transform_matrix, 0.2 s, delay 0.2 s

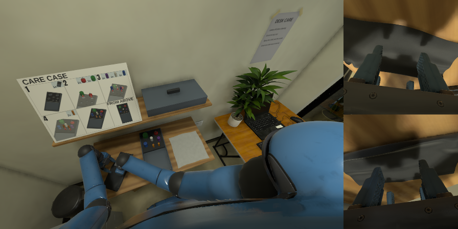R 435 218 56, 18 32 -93, -87 50 0, 58. L 475 285 56, -13 -23 -97, 87 -50 0, 58. Base. Camera 103 -24 905, 61 -20 -76, -32 -95 0
right matrix: -0.463 -0.867 0.185 0.435 -0.806 0.498 0.319 0.218 -0.368 -0.002 -0.930 0.056; gripper: 0.058
left matrix: 0.480 0.867 -0.133 0.475 0.837 -0.498 -0.226 0.285 -0.262 -0.003 -0.965 0.056; gripper: 0.058
base: 0.000 0.000 0.000

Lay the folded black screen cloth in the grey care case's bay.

right matrix: -0.484 -0.854 0.193 0.435 -0.794 0.520 0.314 0.218 -0.368 -0.001 -0.930 0.027
left matrix: 0.501 0.854 -0.139 0.474 0.825 -0.520 -0.222 0.282 -0.262 -0.003 -0.965 0.027
